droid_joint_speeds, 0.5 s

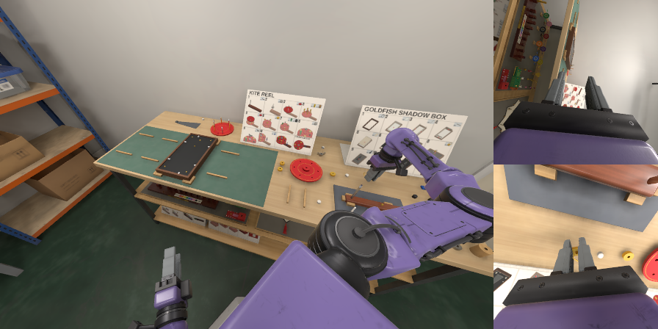R joints 90 125 80 68 -57 -97 8, 80 -794 54, 1 0 -100, 59 80 0, 15. L joints 59 38 63 137 -78 101 157, 368 -1 90, 90 -42 -8, 7 -3 100, 40. Torso joints 705. Base. Head -43 45. Camera 109 -56 622, 52 -48 -71, -68 -73 0

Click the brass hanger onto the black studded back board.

[-0.28, 0.00, 0.32, 0.59, 0.13, -0.11, 1.01, 1.00, -0.01, -0.01, -0.01, -0.03, -0.02, -0.01, 0.02, 0.57, 0.009, 0.000, 0.000, 0.000, 0.00, 0.00]
